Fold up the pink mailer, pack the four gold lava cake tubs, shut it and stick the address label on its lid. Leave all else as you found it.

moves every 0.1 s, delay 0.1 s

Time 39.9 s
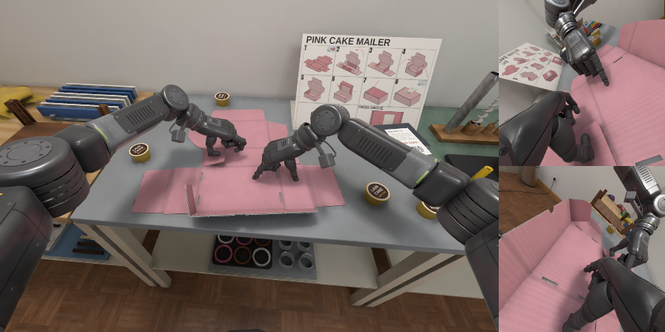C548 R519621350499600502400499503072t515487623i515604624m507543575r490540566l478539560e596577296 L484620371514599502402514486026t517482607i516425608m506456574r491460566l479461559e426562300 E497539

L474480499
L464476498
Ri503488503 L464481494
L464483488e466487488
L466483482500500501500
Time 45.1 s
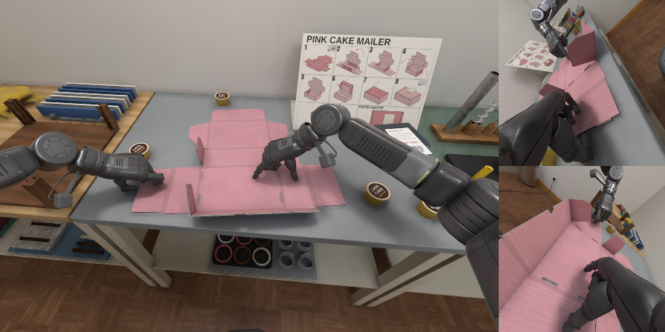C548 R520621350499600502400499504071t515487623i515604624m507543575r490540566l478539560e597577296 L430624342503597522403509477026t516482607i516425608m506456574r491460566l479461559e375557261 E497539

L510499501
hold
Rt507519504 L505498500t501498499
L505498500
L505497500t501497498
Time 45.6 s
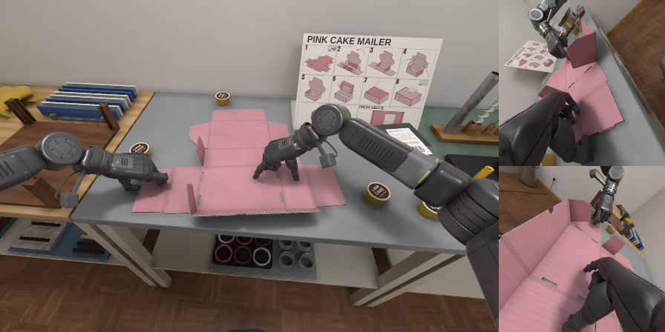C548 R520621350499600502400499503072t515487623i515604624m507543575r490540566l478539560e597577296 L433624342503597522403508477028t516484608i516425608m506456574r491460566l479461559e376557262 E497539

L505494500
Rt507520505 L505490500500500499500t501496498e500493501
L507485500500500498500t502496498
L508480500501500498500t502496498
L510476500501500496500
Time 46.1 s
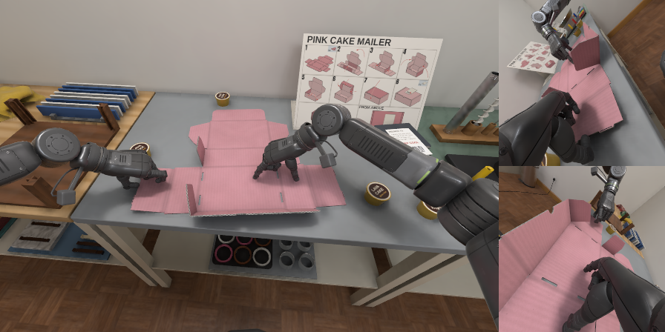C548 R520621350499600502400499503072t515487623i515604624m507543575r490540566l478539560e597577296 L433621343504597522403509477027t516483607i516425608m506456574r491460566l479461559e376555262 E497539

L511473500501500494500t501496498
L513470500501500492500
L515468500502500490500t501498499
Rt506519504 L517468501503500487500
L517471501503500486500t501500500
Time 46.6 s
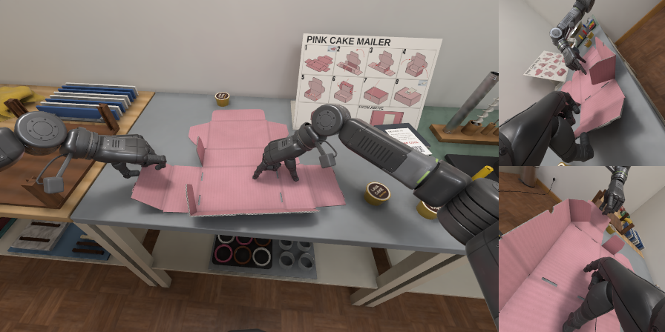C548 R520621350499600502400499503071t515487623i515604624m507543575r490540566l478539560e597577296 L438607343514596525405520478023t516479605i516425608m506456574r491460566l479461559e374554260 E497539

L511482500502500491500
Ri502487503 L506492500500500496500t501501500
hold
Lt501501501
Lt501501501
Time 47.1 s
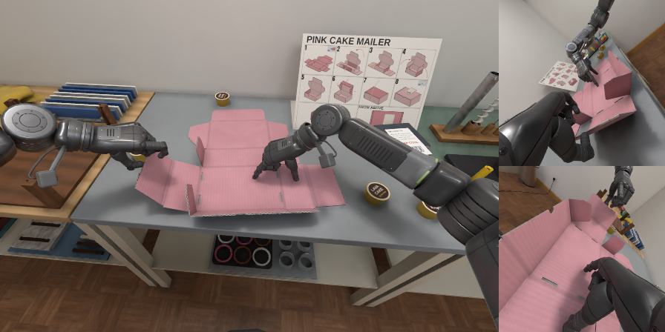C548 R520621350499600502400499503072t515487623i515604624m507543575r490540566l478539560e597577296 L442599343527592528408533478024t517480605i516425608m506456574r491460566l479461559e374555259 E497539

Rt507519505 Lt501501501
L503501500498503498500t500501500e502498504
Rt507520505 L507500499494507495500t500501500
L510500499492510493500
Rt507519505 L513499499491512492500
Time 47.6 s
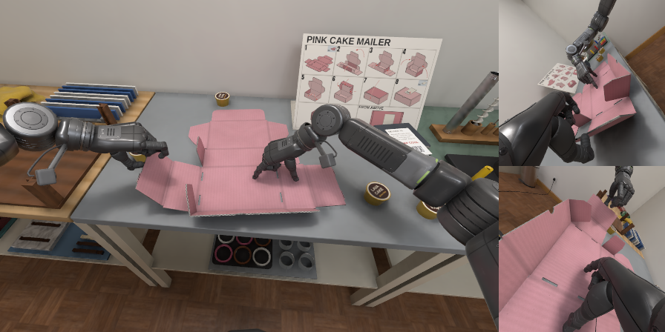C548 R520621350499600502400499503071t515487623i515604624m507543575r490540566l478539560e597577296 L443599343531592524408535481026t516482606i516425608m506456574r491460566l479461559e375554261 E497539

Ri503487504 L516497499491511493500
L521494499492509495500t502500500e514509520
Rt507518504 L527490500494506500500e514504519
Ri504487503 L534487502497503505500t501499500e514495519
Ri504488503 L540485502498502509500e516485521
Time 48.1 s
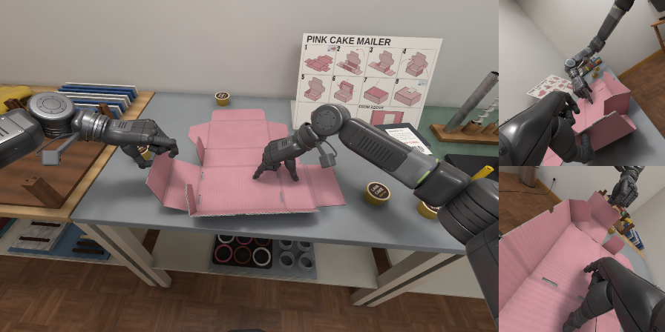C548 R520621350499600502400499503071t515487623i515604624m507543575r490540566l478539560e597577296 L452596341541591505410542491026t517482606i516425608m506456574r491460566l479461559e381558270 E497539

Rt507518504 L543487502499501510500e518481522
L545491502499500510500t499499500
L545496502499499508500
L544501502500500506500
Ri503487503 L543504503500500503500e524494520
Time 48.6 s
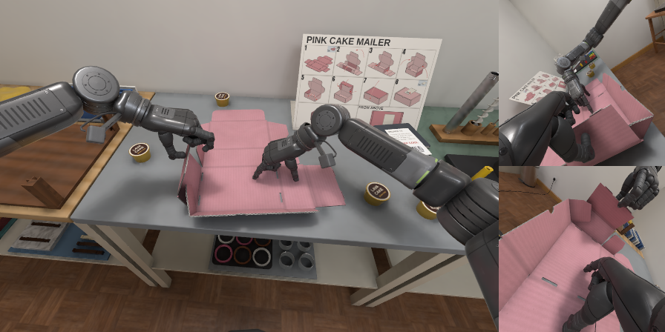C548 R520621350499600502400499503072t515487623i515604624m507543575r490540566l478539560e597577296 L472591342527596502404527491025t517481606i516425608m506456574r491460566l479461559e390550281 E497539

Rt507519504 L534505502e519496515
L519503501
Lt499500500
hold
Lt500501500
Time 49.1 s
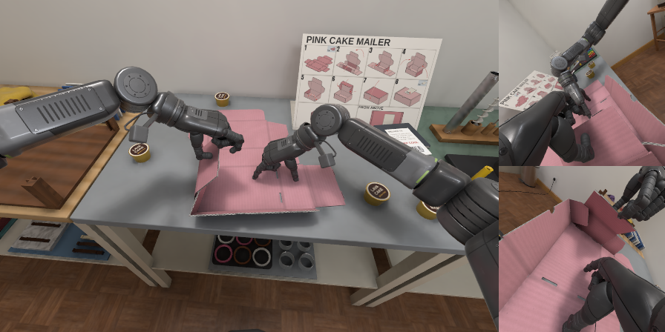C548 R519621350499600502400499503072t515487623i515604624m507543575r490540566l478539560e596577296 L485593343524597502403524491025t517481606i516425608m506456574r491460566l479461559e397549287 E497539

Rt506518504
hold
Rt506517504
Rt506516504
Rt506515504
Rt506514504 Lt501500501
Rt505514503
Rt504513504i502487504 Li500499500
R502518495t501510503i500485503 L495494500500500501500t498507505i499493504
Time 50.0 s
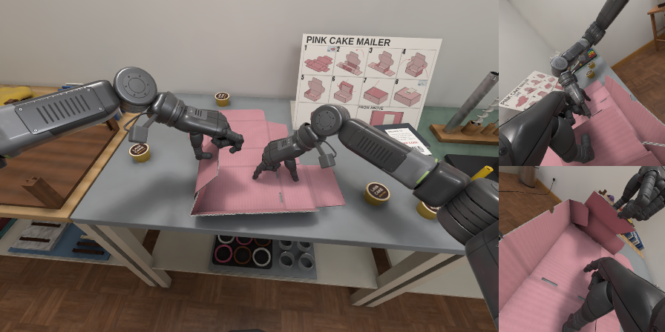C548 R519621350499600502400499503072t515487623i515604624m507543575r490540566l478539560e597577296 L485593343524597502403524491026t517482607i516425608m506456574r491460566l479461559e397549287 E497539

R503514496t501514502i500483497 L487484500500500503500t495514513i499488513
R503509498t501513502i500486500 L482474500500500504500t496518516i499484517
R504505499i501483496 L484469499500500504500t499521511i500486512
R505491499t501516502i501481489 L489464499500500503500t503518503i500488505e498479496
R506471498t501515498i502481485 L493460499500500503500t506514499i500490500e501476497
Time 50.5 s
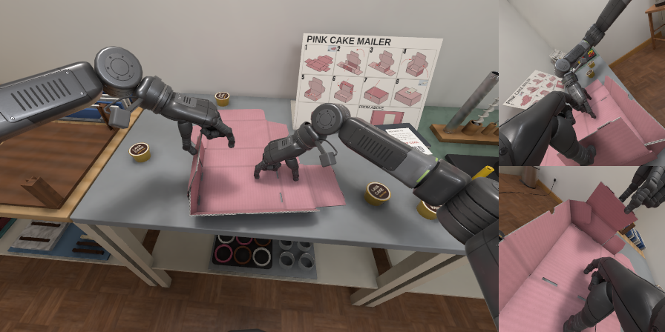C548 R520621350500600501400500503064t515491623i514596622m507543575r490540566l478539560e597577296 L479584342520598502402520491054t513501623i515407624m506456574r491460566l479461559e395544285 E497539

R506455495500501501500t500513492i501489488 L499474499499496503500t502505500i500490499
R507454491500503501500t501513484i501496495 L507500498498490505500t499501500
R507468484500507500500t500510485i500498499 L513522499498485506500
R508480480500511500500t500507493 L515527501498483507500
R509492474500515500500t500509501i502489497m500500498r500501498l500500499 L515527501498483506500t499500500
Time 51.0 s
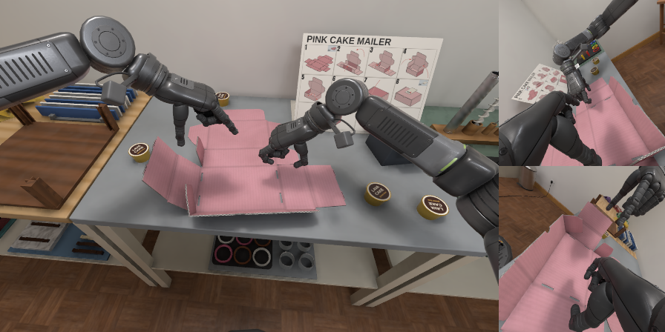C548 R523604346500600500400500508031t516513611i516576608m507543575r490540566l478539560e602570294 L480578342512599502403512479072t516512623i515394624m506456574r491460566l479461559e396536284 E497539

R509500470500517501500t500502499i500499500m500500499r500501500l501500500 L515527500498484506500e513487506
R508503467500518501500t500502498i500498499 L514529500499485505500
R508504466499518501500t501508494i501496498m500500498r500500498l501500498e525496477 L514532500499487505500
R508504467499518500500t500500498i499503501m500500501r500499500l500499500 L512537500499490504500
R508504468499519500500i499504501l500500501 L510541501500493502500
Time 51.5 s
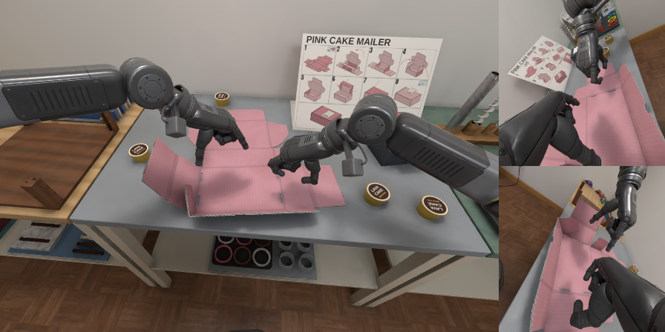C548 R527603332499600501406499535022t516520607i517571606m507543573r490541566l479539559e615568284 L486593343502600500411502454072t515512623i515394624m506456574r491460566l479461559e402531287 E497539

R508504468500519501500i499506502l500500501 L507542500500496501500e512512510
R508504468500518501500 L504541499e512514510
R508503466500519500500 L502538499e509515508
R508503467499519500500 L500536499e507517507
R506502475499514500500 L500525499
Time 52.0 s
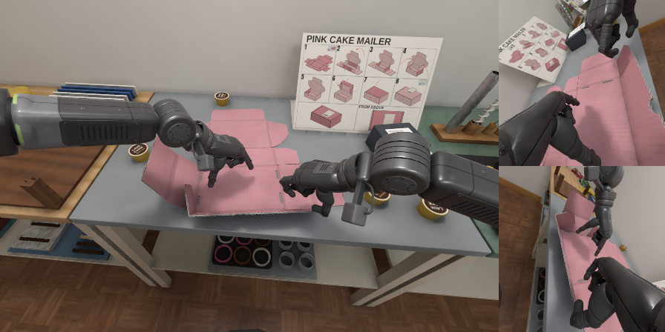C548 R532605316498600501423498563025t516519607i516575608m507543575r490540566l479539559e624567273 L490613343500600499414499448072t515512623i515394624m506456574r491460566l479461559e408536292 E497539

R503501488499507500500 L499512499
R500500497500502500500
hold
hold
hold
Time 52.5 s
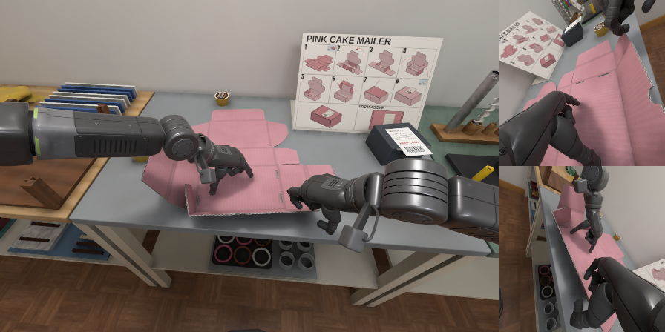C548 R534606310498600501431498573025t516519607i516575608m507543575r490540566l479539559e626567269 L490620343500600500414500448072t515512623i515394624m506456574r491460566l479461559e409539293 E497539

R499499499
R499500499 L500498499
L500498498
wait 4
L499502499
L499504499
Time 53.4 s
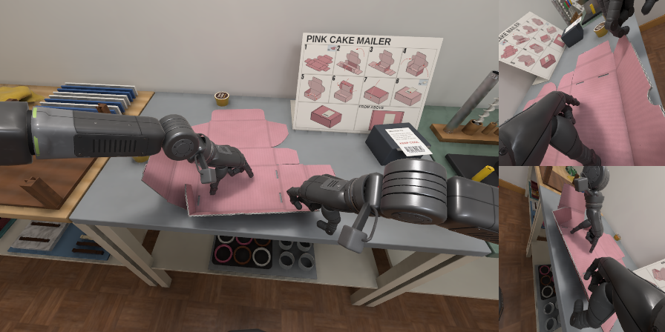C548 R534606310498600501431498573025t516519607i516575608m507543575r490540566l479539559e626567269 L490620343500600500414500448072t515512623i515394624m506456574r491460566l479461559e409539293 E497539

L499506499
L500506500
L500508499
L499510499
L498513499
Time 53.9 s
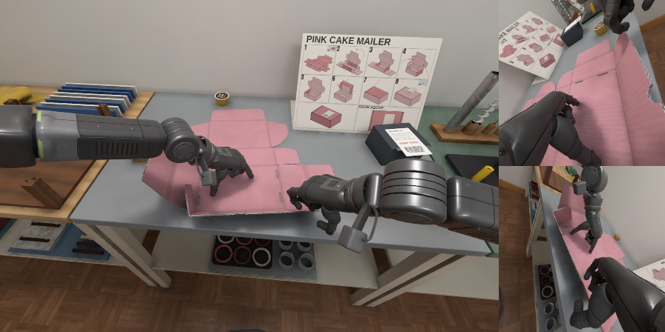C548 R534606310498600501431498573025t516519607i516575608m507543575r490540566l479539559e626567270 L490621344500600500414500448073t515514622i515395624m506456574r491460566l479461559e409540294 E497539

L498515499t500497501
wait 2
L497516498t500495502
L497517498t500494502
L497518498i501498499
Lt500493502
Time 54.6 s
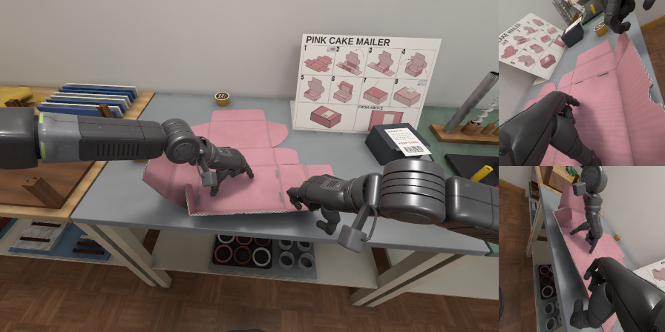C548 R534606311498600501431498573025t516519607i516575608m507543575r490540566l479539559e626567270 L490622345501600501414501448074t515515622i515395624m506456574r491460566l479461559e409541295 E497539

Lt501492502
R500501502
R498511512 Lt501491502
R496524523501500501500 Li502500500
R496526530 Li502502501
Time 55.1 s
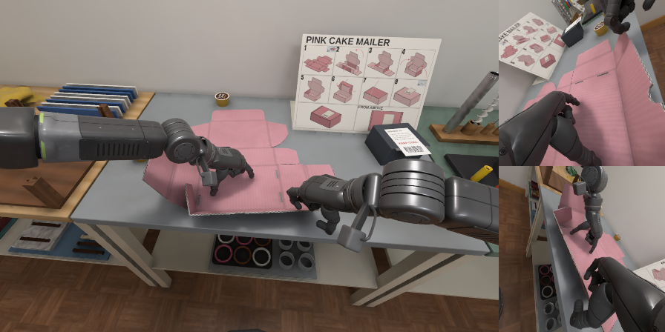C548 R534608312498600501431498573025t516519607i516575608m507543575r490540566l479539559e626568271 L490622345500600501415501448074t515515622i515394623m506456574r491460566l479461559e410541295 E497539

R498519530502500501500 Lt500493501i501504501
R498505529502499502500 Lt500494501i501507502
R497496526502497502500 Li501508503
R493489525502496501500 Li501510503
R489488523501495501500 Li501512504
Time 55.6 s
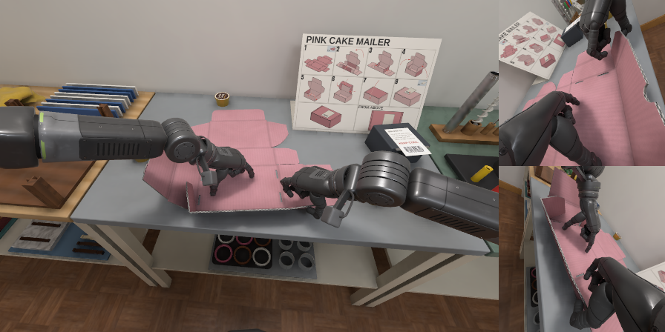C548 R532615325496600503430494571026t516518607i516575608m507543575r490540566l479539559e622572274 L490621345500600501415501448075t515515622i516394623m506456574r491460566l479461559e410541295 E497539

R485489521500495500500 L498519498i501513504
R481490519500496500500 Lt499492502i501514504
R477492514t500501499e482499521 Li501513503
R475495508500498500500
R474497502500496500500t501501499
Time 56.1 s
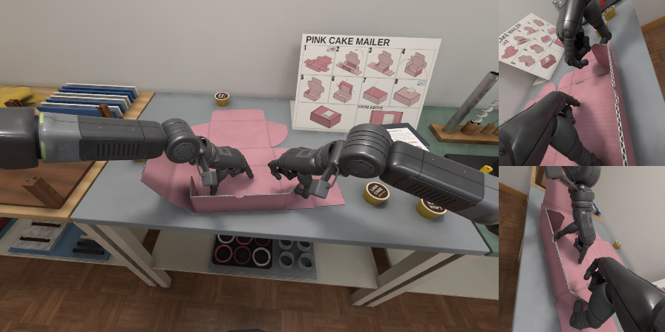C548 R524610335495600504425493566026t516518607i516575608m507543575r490540566l479539559e615572284 L491621345501600501415502448074t515516621i515397625m506456574r491460566l479461559e409541295 E497539

R473498497500493500500
R476501492500489500500 Lt499491502
R479503488500485500500t502501500
R483504487500483500500
R486504487500481500500
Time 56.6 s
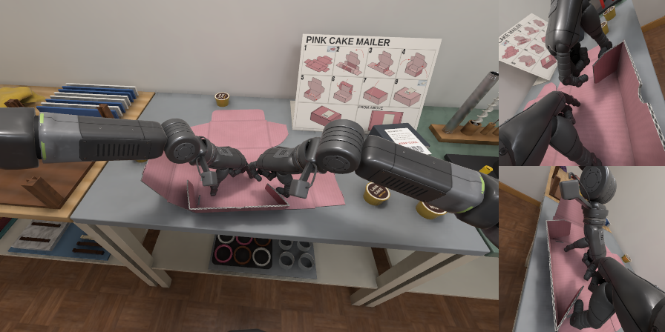C548 R512609332494600504416493554025t516519606i516575608m507543575r490540566l479539559e608573290 L491621345501600501415502448075t515516621i515397624m506456574r491460566l479461559e410541295 E497539

R489505487500481500500 Lt498492502
R490505487500481501500
R494504491499487501500
R497502496 Lt498491502
R500500500500499500500t499500500
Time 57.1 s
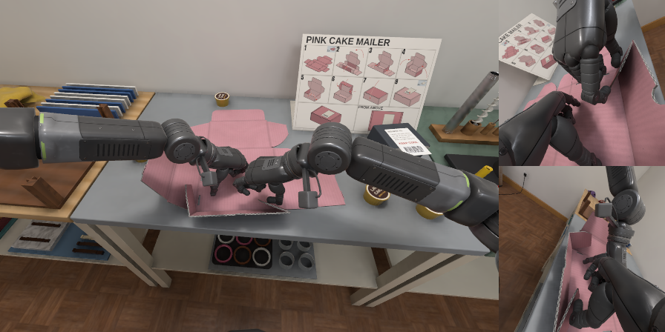C548 R507611325493600502404493526025t517519606i516575608m507543575r490540566l479539559e605575291 L491621345502600501415502448075t515516621i515397624m506456574r491460566l479461559e410541295 E497539

Li500512503
R500500501
hold
hold
R500502503t501499500
hold
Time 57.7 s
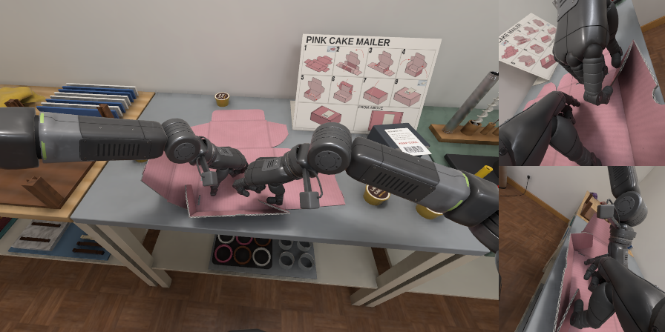C548 R507611325493600502404493525025t516519606i516575608m507543575r490540566l479539559e605575291 L491621345501600501415502448074t515516621i515397624m506456574r491460566l479461559e410541295 E497539

Li501512503
hold
Rt501500500
hold
hold
Rt501500501
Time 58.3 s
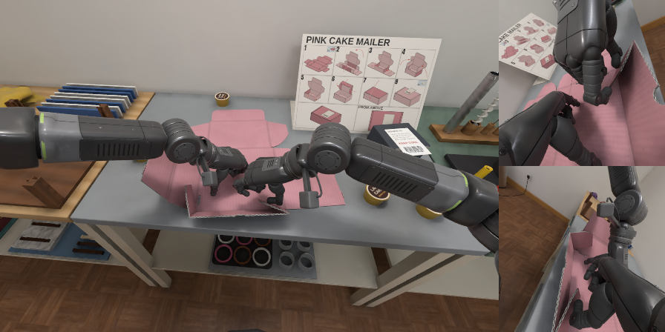C548 R507612325493600502404493525026t517518606i516575608m507543575r490540566l479539559e605575291 L491621345501600501415502448074t515516621i515397624m506456574r491460566l479461559e410541295 E497539

Lt498492502
hold
Rt499500500
R503499504499502500500
R510496511499509500500
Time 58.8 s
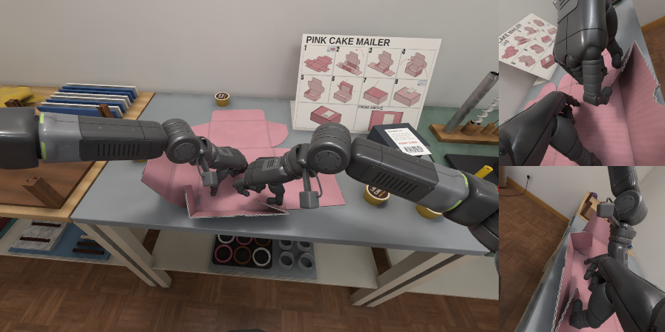C548 R507612325493600502404493525026t517518607i516575608m507543575r490540566l479539559e605575291 L491621345502600501415502448074t515516621i515397625m506456574r491460566l479461559e410541295 E497539

R518494520500514500500t499500500
R522496526501514501500e512493493
R523501531501510502500e511495493 Li502512503
R526506537502505502500
R527508542504499502500
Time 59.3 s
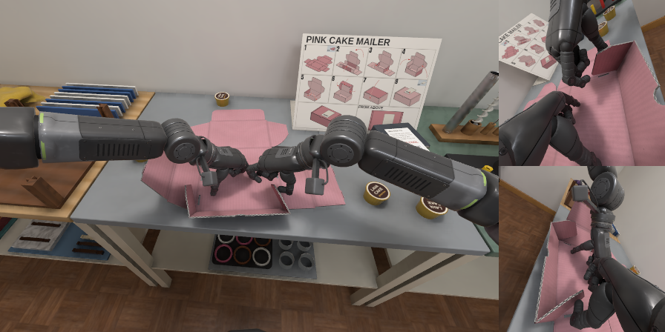C548 R515610335492600503410491542026t516519607i516575608m507543575r490540566l479539559e609572289 L491621345501600501415502448074t515516621i515397625m506456574r491460566l479461559e410541295 E497539

R527509546505495501500
R526509547506491499500
R524507547508487497500
R524507546509486495500
R522508544509486495500 Lt497492501
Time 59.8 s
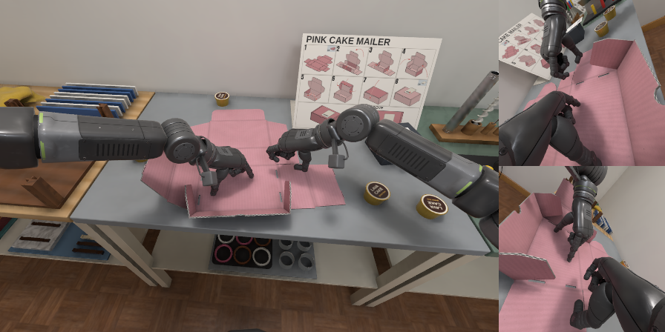C548 R528614357491599511406488532026t516519607i516575608m507543575r490540566l479539559e607574290 L491621345502600501415502448074t515516622i516397625m506456574r491460566l479461559e409541295 E497539

R519511539507487495500
R513515529505490496500
R507519519504494498500 Lt496491502i501512503
R502521509
R496518504501499499500
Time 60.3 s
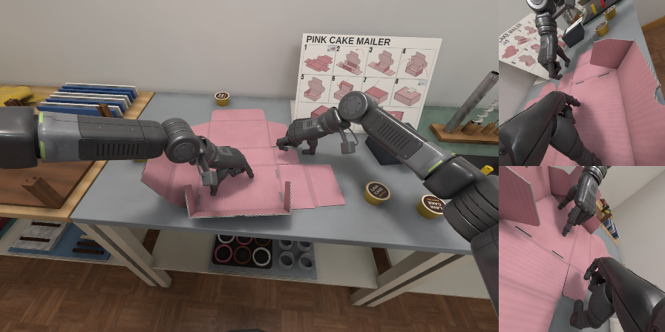C548 R536620374494598520401491512026t516519607i516575608m507543575r490540566l479539559e597576296 L491621345501600501415502448074t515516621i516397625m506456574r491460566l479461559e410541294 E497539

R490511501
R487504500e495499503 Li501511502
Re499497501 L496519497
Rt501501500
Lt497491502
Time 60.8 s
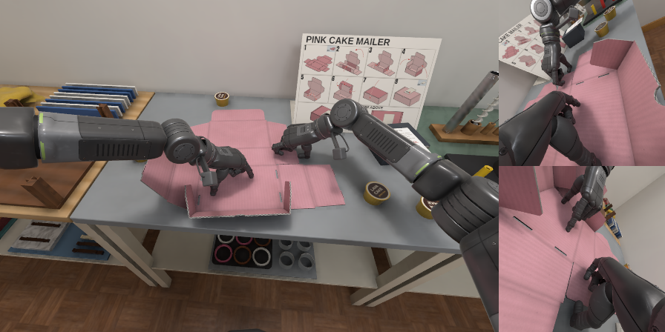C548 R533625375495598521401492511027t515517607i516575608m507543575r490540566l479539559e595577297 L491621345502600501415502448075t515516621i515397624m506456574r491460566l479461559e409541294 E497539

Rt501502499
hold
Li501512503
R497500500
R497499500t502503498
hold
R497498500500500501500
R495494500500500502500
R494490500500500503500
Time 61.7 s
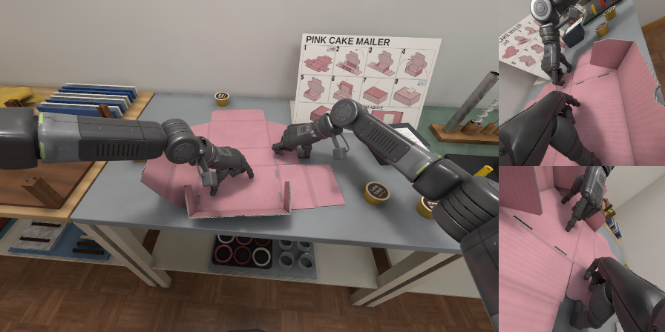C548 R533624375495598521401492511026t516518607i516575608m507543575r490540566l479539559e595577297 L491621345502600501415502448074t515516621i515397624m506456574r491460566l479461559e409541294 E497539

R492486499500500503500t502503498
R490483499500500504500
R487482499500500504500
R485482499500500505500
R482482499500500505500
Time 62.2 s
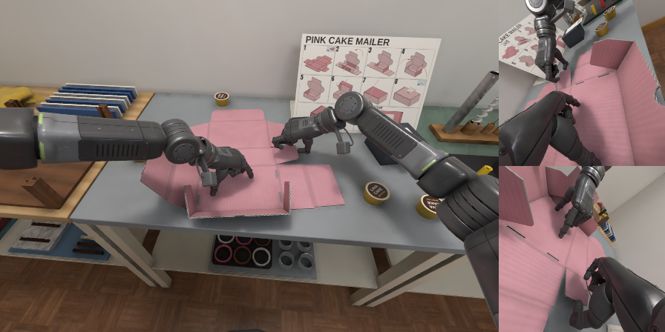C548 R532618375490597522402487511026t516518606i516575608m507543575r490540566l479539559e595576297 L490621345502600502415502448074t514516621i515397624m506456574r491460566l479461559e409541294 E497539

R481485499500500505500t503503498
R490496499500500502500
R502509500499500499500t502501499
R512512500499500497500t502500500 Li502512503
R514507500498500498500t502499501 Lt498492501
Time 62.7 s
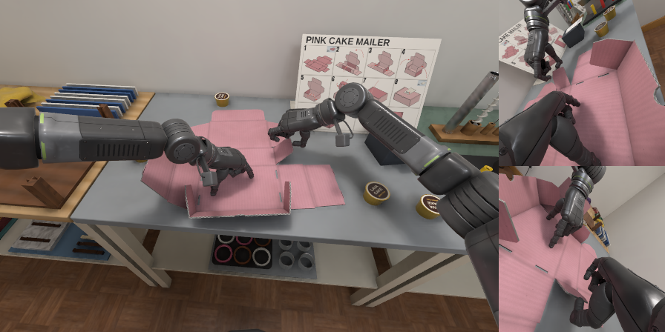C548 R529612375486596523402483511023t517521605i516575608m507543575r490540566l479539559e596575297 L491621345501600501415502448074t514516621i515397624m506456574r491460566l479461559e409541295 E497539

R512505503495497499500t501498501
R510507505489494501500t498498501
R505510505486492501500t498498501
R504511505485492501500t498499501 Lt497491502
R502507503490494501500 Lt497492502
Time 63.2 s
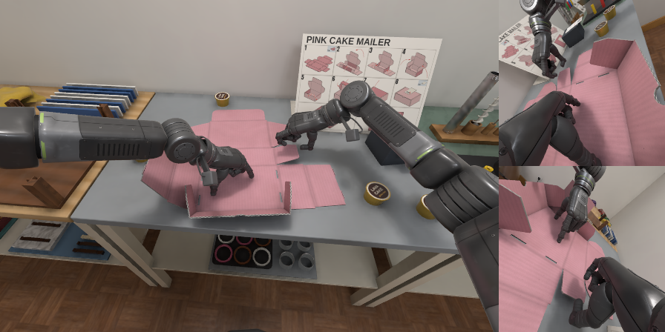C548 R534616375485598509401485506025t517519606i516575608m507543575r490540566l479539559e590574301 L491621345501600501415502448074t515516621i516396624m506456574r491460566l479461559e410541295 E497539

hold
hold
Lt497491502i500512503
R500500501
hold
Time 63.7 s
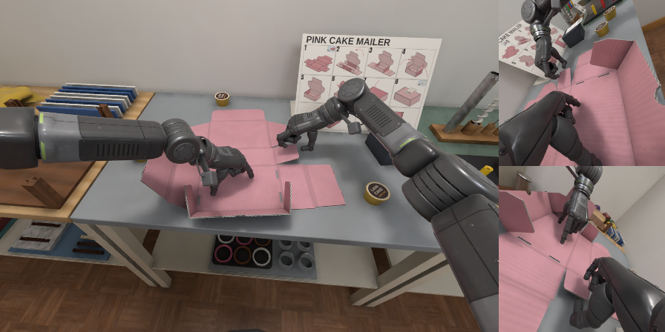C548 R535618375484599500401484502025t516519607i516575608m507543575r490540566l479539559e582572304 L491621345502600501415502448074t515516621i516397625m506456574r491460566l479461559e409541294 E497539

hold
Lt497492501
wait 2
R498510501
R496517502
R488517501 Lt498491502
R481507500
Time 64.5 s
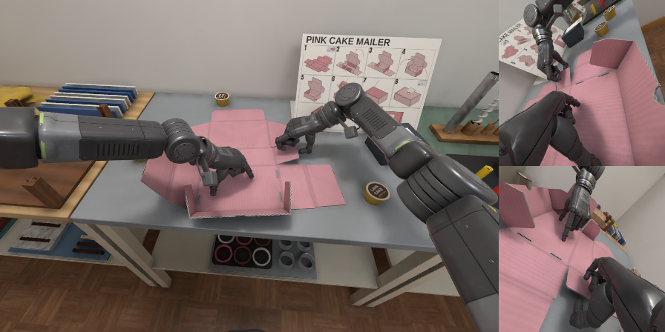C548 R534622376484599500401484502025t516519607i516575608m507543575r490540566l479539559e580573304 L491621345501600501415502448074t515516621i515397625m506456574r491460566l479461559e410541295 E497539

R476493499 Li501512503
R474482499e497492503 Li501511502
R472478499500500499500e496489504
R471481498
R470488497500500499500 Lt498490502i501512503
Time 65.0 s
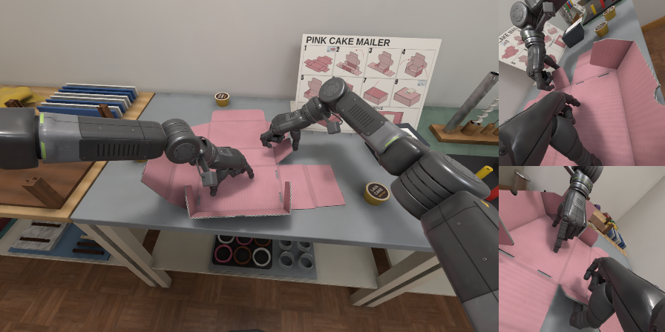C548 R521616375485599500401485502026t516518607i516575608m507543575r490540566l479539559e577571306 L491621345502600501415502448075t515516621i515397624m506456574r491460566l479461559e409541294 E497539

R470493497500500499500
R470502498t500500499
R471509499
R475516499
R478519499
